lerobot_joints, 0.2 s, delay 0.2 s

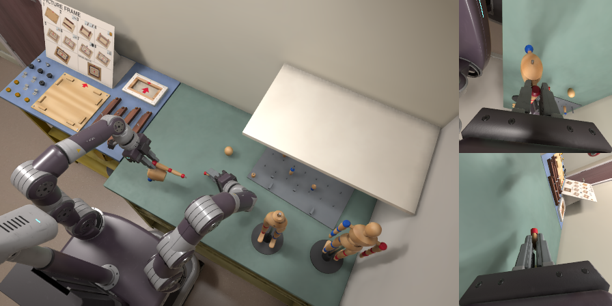R joints 21 28 6 114 -107 -69 129, 463 -133 67, 28 84 -46, 22 41 89, 11. L joints -8 -3 1 112 -151 -66 97, 353 47 187, 4 -45 -89, 99 16 -3, 20. Torso joints 524. Base. Camera 56 -439 1284, 39 21 -90, 49 -87 0
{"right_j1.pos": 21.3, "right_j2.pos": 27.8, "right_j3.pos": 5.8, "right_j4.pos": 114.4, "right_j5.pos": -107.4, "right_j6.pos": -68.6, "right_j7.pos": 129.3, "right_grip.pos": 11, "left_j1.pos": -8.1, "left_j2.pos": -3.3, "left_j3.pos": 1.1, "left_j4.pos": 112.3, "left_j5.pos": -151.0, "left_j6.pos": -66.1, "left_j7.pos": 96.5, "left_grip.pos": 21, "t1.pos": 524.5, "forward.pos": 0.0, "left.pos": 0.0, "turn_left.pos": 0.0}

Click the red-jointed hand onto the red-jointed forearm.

{"right_j1.pos": 26.5, "right_j2.pos": 26.7, "right_j3.pos": 10.0, "right_j4.pos": 122.4, "right_j5.pos": -100.6, "right_j6.pos": -81.0, "right_j7.pos": 126.2, "right_grip.pos": 0, "left_j1.pos": -8.1, "left_j2.pos": -3.4, "left_j3.pos": 1.5, "left_j4.pos": 112.9, "left_j5.pos": -150.7, "left_j6.pos": -65.4, "left_j7.pos": 96.1, "left_grip.pos": 0, "t1.pos": 529.0, "forward.pos": -0.1, "left.pos": -0.1, "turn_left.pos": 0.0}
